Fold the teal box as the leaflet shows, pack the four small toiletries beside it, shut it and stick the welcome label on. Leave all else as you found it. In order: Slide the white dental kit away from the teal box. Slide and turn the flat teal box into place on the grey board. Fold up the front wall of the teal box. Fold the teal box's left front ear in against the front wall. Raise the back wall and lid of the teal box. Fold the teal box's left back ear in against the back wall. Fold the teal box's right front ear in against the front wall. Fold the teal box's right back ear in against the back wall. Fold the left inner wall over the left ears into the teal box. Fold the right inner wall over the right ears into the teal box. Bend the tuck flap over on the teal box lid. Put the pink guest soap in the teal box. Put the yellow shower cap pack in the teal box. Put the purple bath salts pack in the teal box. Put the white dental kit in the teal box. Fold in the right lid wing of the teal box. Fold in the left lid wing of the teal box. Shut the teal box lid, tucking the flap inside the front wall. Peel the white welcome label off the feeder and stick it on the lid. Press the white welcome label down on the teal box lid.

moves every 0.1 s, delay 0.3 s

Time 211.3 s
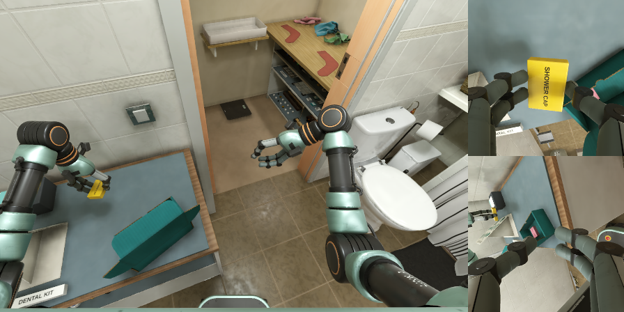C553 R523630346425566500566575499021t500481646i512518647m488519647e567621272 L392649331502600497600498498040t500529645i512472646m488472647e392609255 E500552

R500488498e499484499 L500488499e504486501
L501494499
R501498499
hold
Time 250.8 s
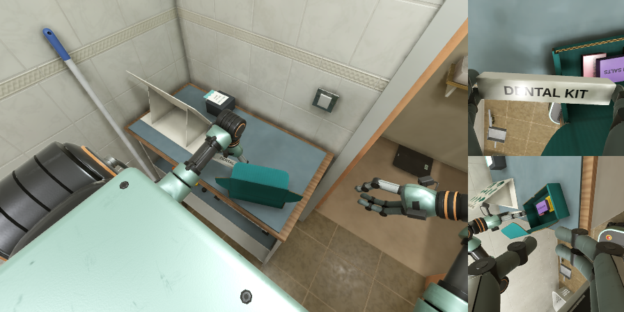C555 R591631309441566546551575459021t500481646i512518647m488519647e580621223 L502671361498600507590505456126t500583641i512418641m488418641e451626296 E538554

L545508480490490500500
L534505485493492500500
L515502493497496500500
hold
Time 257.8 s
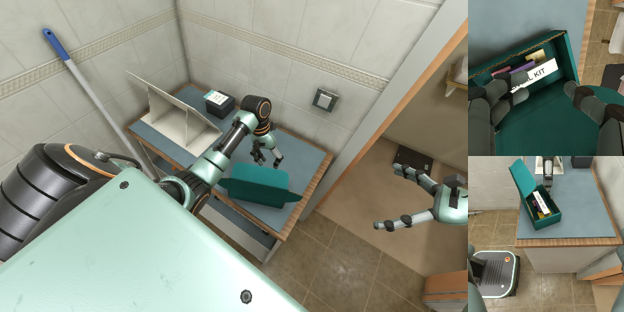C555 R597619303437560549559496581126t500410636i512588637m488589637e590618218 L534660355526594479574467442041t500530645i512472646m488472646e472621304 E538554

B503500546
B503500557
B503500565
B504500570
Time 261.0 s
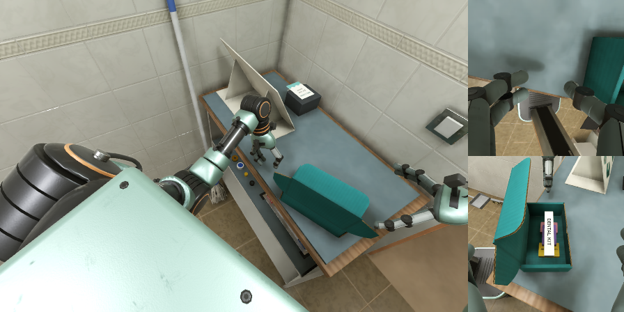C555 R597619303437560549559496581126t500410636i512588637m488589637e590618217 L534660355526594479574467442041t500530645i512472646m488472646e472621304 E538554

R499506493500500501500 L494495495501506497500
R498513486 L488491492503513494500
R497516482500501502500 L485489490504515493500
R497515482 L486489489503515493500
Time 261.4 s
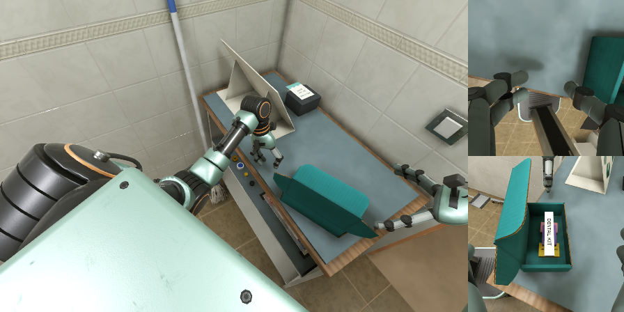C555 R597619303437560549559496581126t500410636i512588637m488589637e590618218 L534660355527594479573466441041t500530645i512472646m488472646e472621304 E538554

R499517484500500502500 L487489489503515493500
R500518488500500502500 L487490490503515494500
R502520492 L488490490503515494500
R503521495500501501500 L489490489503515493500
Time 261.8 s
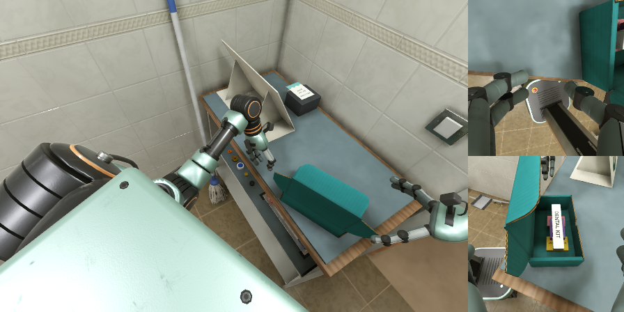C555 R597626296436558550560497580126t500410636i512588637m488589637e589621209 L529656351531592478555463425041t500530645i512472646m488472646e464623303 E538554

R504521498 L489491486503515493500
R504521501500500501500 L490491484503515493500
R504521503500500501500 L492492482503515493500
R505520504 L495493480504514493500
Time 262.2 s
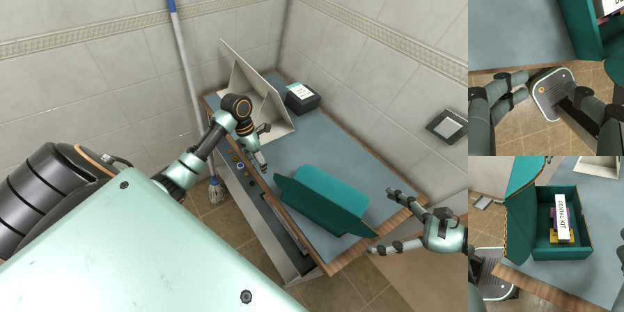C555 R598635293435557550560499580126t500410636i512588637m488589637e588622204 L524652346535590475533463413041t500530645i512472646m488472646e456624303 E538554

R506521504 L497494477504514493500
R506520504501501501500 L498495475504514492500
R505519504 L499495473504514492500
R505520504 L499495472504515493500
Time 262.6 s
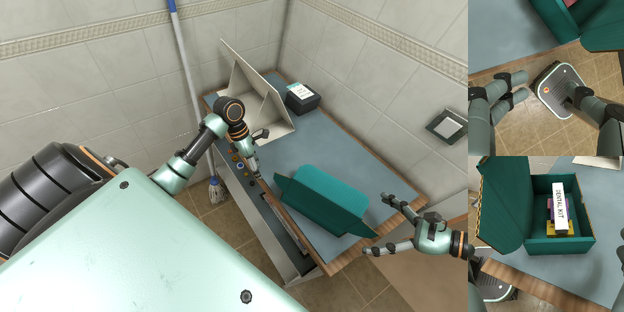C555 R600644295434556550560499580126t500410636i512588637m488589637e587622205 L521649340538588472512466407041t500530645i512472646m488472646e449624300 E538554

R505520504500500500500 L500495473503514493500
R505519504 L500496475503513493500
R503511503 L500497483502509495500
R501503500500501500500
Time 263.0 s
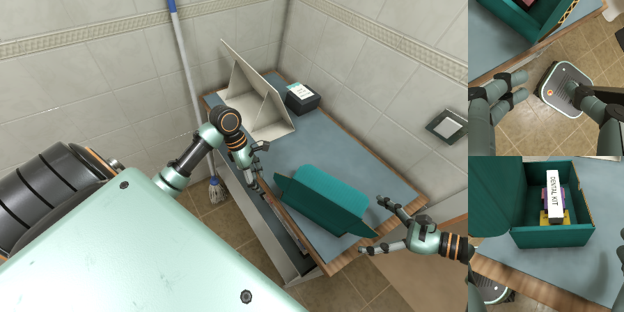C555 R603654297434555551561500579126t500410636i512588637m488589637e588622208 L521647327542585469485473405041t500530645i512472646m488472646e444626294 E538554

L499499499500500500500
hold
R498500501
R489508508
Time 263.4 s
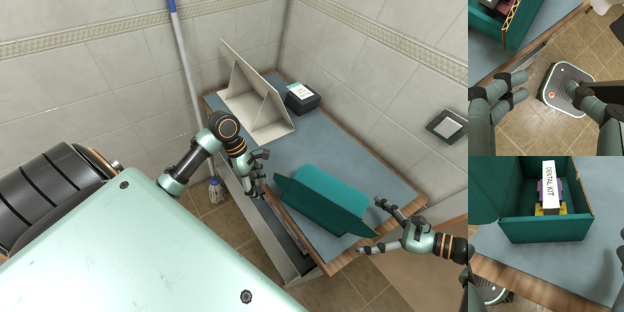C555 R604658298434554551561500579126t500410636i512588637m488589637e588621211 L521646321543584466474476407041t500530645i512472646m488472646e443627290 E538554

R479516516500499500500 L500500499
R476518518
R480515515 L499499499
R488509508 L499499498
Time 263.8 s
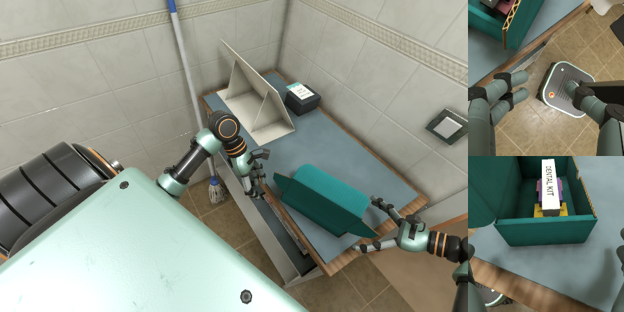C555 R601661301434554551561500579126t500410636i512588637m488589637e586622212 L521646322543584467474476406041t500530645i512472646m488472646e443627290 E538554

R496502502
hold
hold
Rt500504503i500496503m500496503 L502500498500500499500
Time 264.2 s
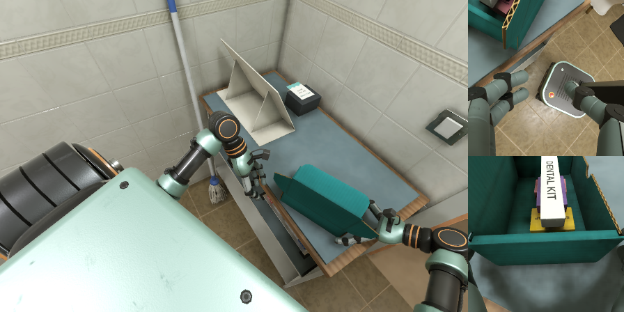C555 R594666306433554551561500580126t500410636i512588637m488589637e581623217 L521646321543584467474476406041t500530645i512472646m488472646e443627289 E538554

Rt500511508i500488508m500488508 L504501498500501498500
Rt500511508i500488508 L506501497499501498500
Rt500512507i500487507m500488507 L506500496499501498500
Rt500513504i500499500m500488504 L506501496500501498500
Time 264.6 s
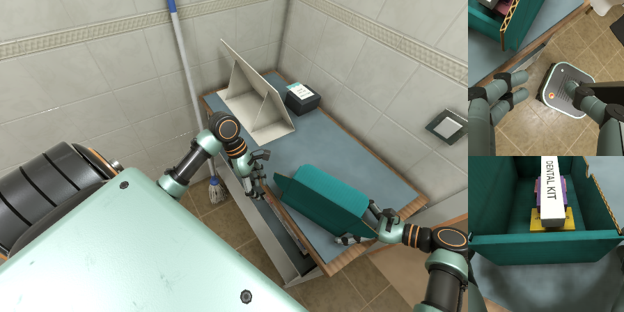C555 R594666306433554551561500580126t500411637i512587639m488587638e581623217 L522646321544583467474476406041t500530645i512472646m488472646e443627289 E538554

Rt500500499m500488502 L505501497500501497500
Rt500497498m500489501 L505501498499502497500
Rt500500501i500493503m500496502 L506501500499502497500
Rt500519506i500484506m500489504 L510501506499502495500
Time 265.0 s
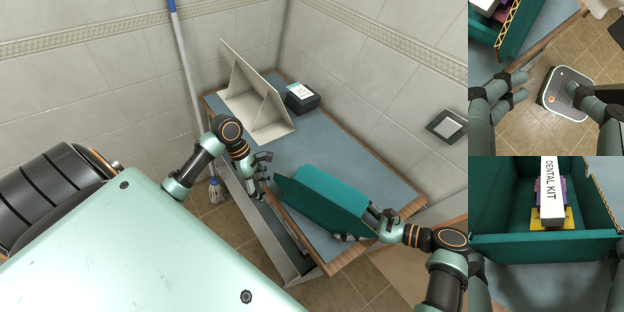C555 R594666306433554551561500580126t500424644i512579644m488573646e581623217 L525647320546582465472476407041t500530645i512472646m488472646e446628287 E538554

Rt500535509i500474508m500480506 L514501512499503493500
Rt500536508i500475507m500474506 L516501517498505490500
Rt500537507i500469506m500468503 L517500517499506488500
Rt500538507m500466502 L517500513500508487500
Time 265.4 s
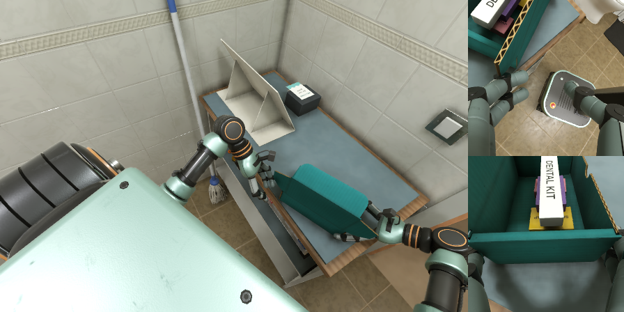C555 R594666306433554551561500580126t500422643i512575645m488570647e581623217 L528648321549579463468476408041t500530645i512472646m488472646e448628288 E538554

L516499506501509486500i500499501
Ri500473506 L515497501502509485500i500498501
L514496497503508485500
L514494494503508485500
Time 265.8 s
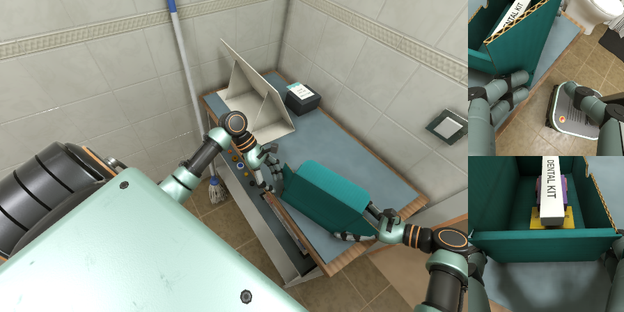C555 R594666306434554551561500579126t500426645i512571646m488568646e581623217 L536648328558568455454482413041t500530645i512472646m488472646e452627294 E538554

L516493491502507486500i500497501
L517492488499505488500i500496501
L517491486496502491500
L511493490
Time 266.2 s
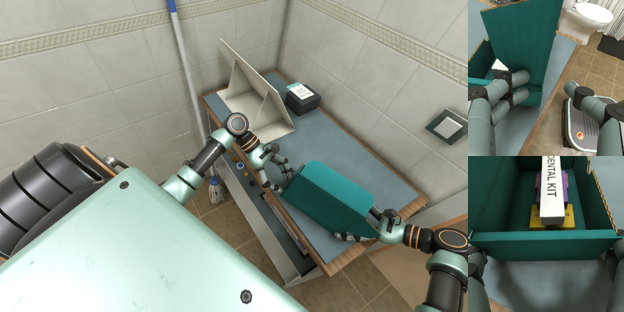C555 R594666306433554551561500579126t500426645i512571646m488568646e581623217 L542646327566556450442496419041t500530645i512473646m488472646e454627294 E538554

L503497495
Ri500474506 Li500501500
Li500502500
hold
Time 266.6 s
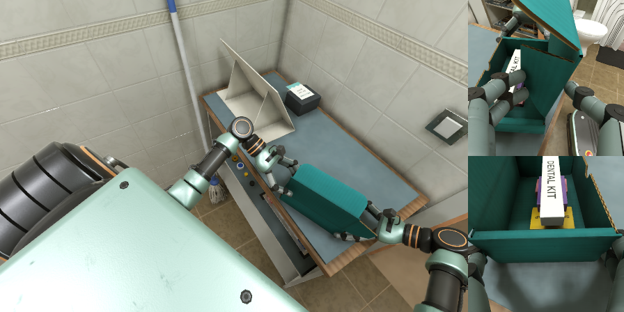C555 R594666306433554551561500580126t500426645i512571646m488568646e581623217 L548643323570547447440500420043t500530645i512468647m488472646e458628292 E538554

R499499499 Li500503499
hold
L499500498i500503499
Li500503499
hold
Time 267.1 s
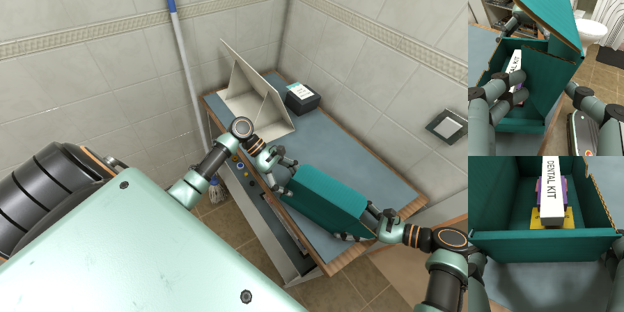C555 R594666306433554551560500580126t500426645i512571646m488568646e581623217 L548643323570547447440500420043t500530645i512469647m488472646e458628292 E538554

Li500504500
hold
Ri500475506m500466503 L501499497t500495500i500500501m500504500
L503499495i500499500
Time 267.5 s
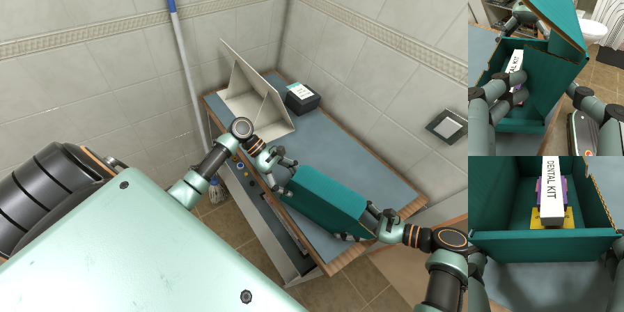C555 R594666306433554551560500580126t500426645i512571646m488568646e581623217 L548643322570547447440500420042t500530645i512470646m488472646e458628292 E538554

L505499494t500495500m500504500
L506499493t500495500m500504500
L505499493t500495500m500504500
L504499495t500495500m500499500
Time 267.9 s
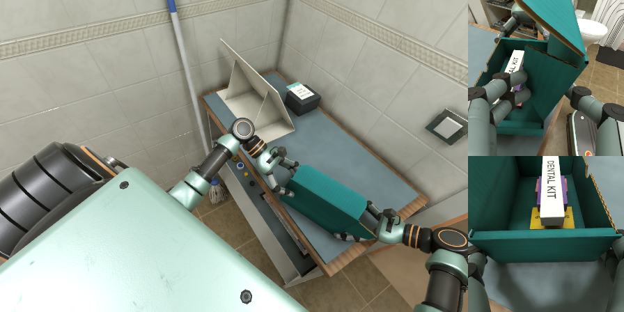C555 R594666306433554551561500580126t500426645i512571646m488568646e581623217 L549643321570547447440499420037t500526645i512470647m488475646e459628291 E538554

L503499497t500495500
Lt500495500
Lt500495500
L500499499500500499500t500496498i500504499m500504499
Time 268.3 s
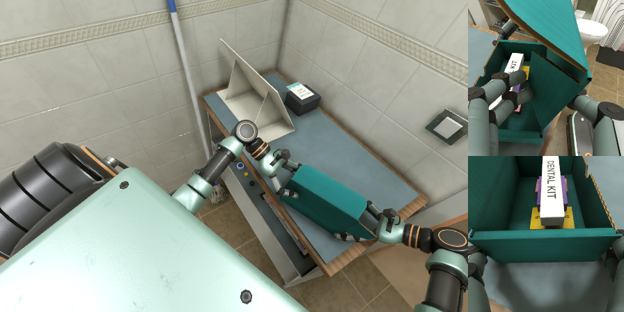C555 R594666306433554551560500580126t500426645i512571646m488568646e581623217 L551643320570547447440500420031t500521645i512469647m488476646e461629289 E538554

Lt500485494i500514497m500514497
Lt500476486i500523493m500523492
Ri500476506 Lt500474485i500522493m500524491
Lt500478488i500518494m500521492
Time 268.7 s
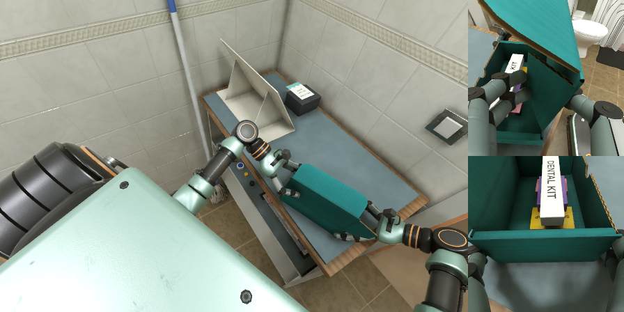C555 R594666306433554551561500580126t500426645i512571646m488568646e581623217 L551644319570547447440500420027t500517645i512470646m488475646e461629289 E538554

Lt500483491
Lm500518493
Lt500487494i500511497m500515495
Lt500490496i500508498m500512496
hold
Lt500487495i500510497m500514495
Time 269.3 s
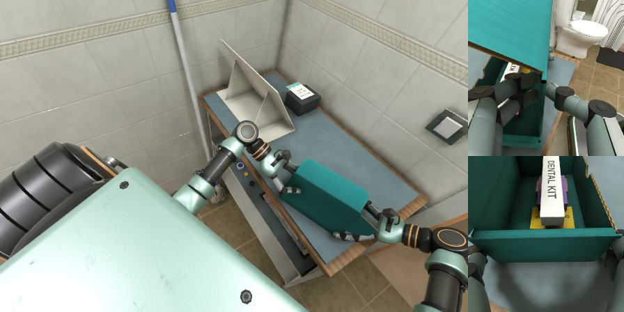C555 R594666306433554551561500579126t500426645i512571646m488568646e581623217 L551644319571547447440500420003t500506641i512485644m488486644e462629289 E538554

hold
Lt500486494i500511496
Ri500477506m500465503 Li500512495m500516494
L499499500
hold
Lt500485493i500513494m500517493
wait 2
Rt500519506i500488504m500482504 L501499502t500493497i500507498m500509497
Rt500499500i500500501m500500501 L503499504t500500499i500501500m500501500
R500499499t500499500i500501500m500502500 L505499506t500502500i500499500m500498500
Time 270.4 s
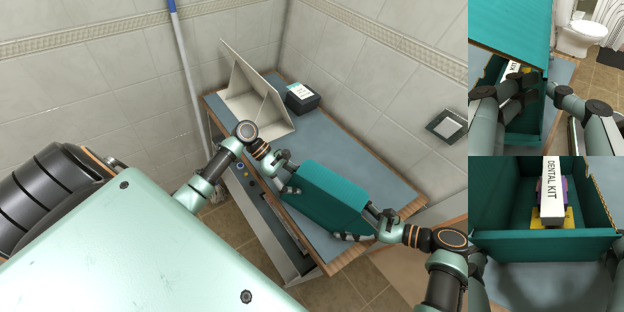C555 R594666306433554551561500579126t500426645i512571646m488569646e581623217 L551643320570547447440500420003t500506644i512485645m488486646e461629289 E538554

R501497498t500498500i500501501m500502500 L506499507t500502500i500497500m500497500
R506494494t500498499i500501500m500503500 L506499507t500503500i500496500m500495500
R510490491t500494496i500505498m500510497 L505499508t500512500i500491500m500491500
R516485487t500492494i500509495m500512495 L501499514502500502500t500523500i500481500m500484500
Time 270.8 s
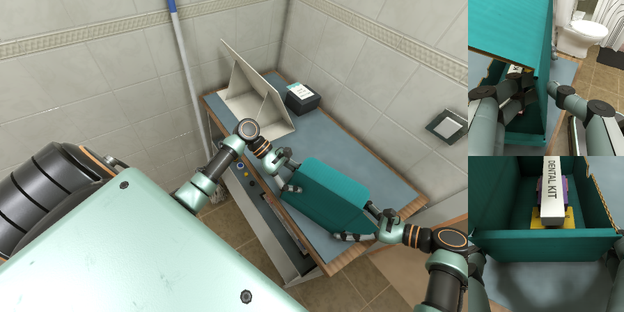C555 R594666306433554551561500579126t500423644i512575645m488571646e581623217 L553643322570547446439500420007t500509644i512484645m488486646e463628290 E538554

R520482483t500495497i500508496m500509496 L495500522503500503500t500534499i500469500m500477501
R522481483i500504498 L487503527503500503500t500541496i500462498m500473500
R520483484m500501499 L482507528502500503500t500539495i500470499m500471500
R511488490 L486505518502500502500t500523500i500480501m500471500
